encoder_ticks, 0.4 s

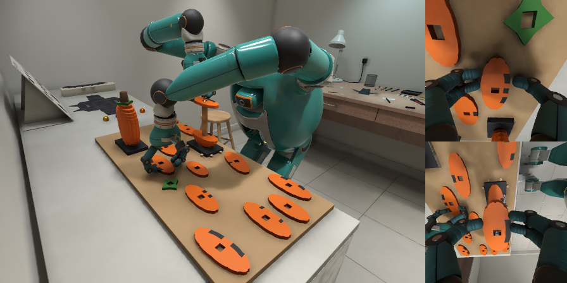R joints 125 47 -64 111 107 -91 -86, 401 15 986, 0 15 -99, -100 1 0, 40, tips 0 -29 130, 12 27 131, -12 29 131. L joints 129 48 -109 83 -64 61 52, 579 81 824, 1 -13 -99, 100 0 1, 51, tips 0 35 132, 12 -33 132, -12 -33 133. Torso joints 376. Base. Camera 853 632 1206, -57 -69 -44, -77 63 1
3467,2585,1316,3306,3269,1014,1072,40,0,-29,130,12,27,131,-12,29,131,3516,2600,808,2991,1324,2738,2638,51,0,35,132,12,-33,132,-12,-33,133,376,0,0,2048

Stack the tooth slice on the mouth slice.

3433,2583,1300,3332,3230,1039,1083,25,0,-17,125,12,19,128,-12,19,128,3514,2597,806,2991,1320,2734,2643,51,0,35,132,12,-34,132,-12,-34,133,376,0,0,2048
